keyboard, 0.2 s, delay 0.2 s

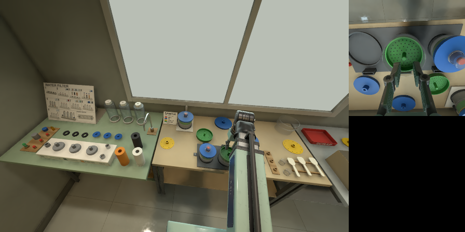R 322 667 463, 0 100 1, -99 0 13, 26. Base. Camera 801, 0 67 74, 100 0 0

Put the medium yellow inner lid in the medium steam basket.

> a45 f6 w16 z18
